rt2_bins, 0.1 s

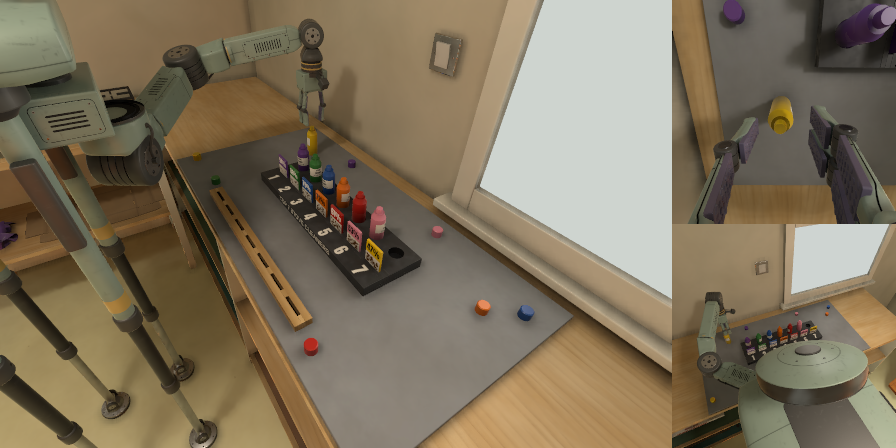R 782 176 156, 0 0 -100, -100 0 0, 52. Base. Camera 242 -784 606, 43 64 -64, 84 -54 2

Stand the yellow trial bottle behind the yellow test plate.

0 129 131 127 128 128 128 144 128 128 128
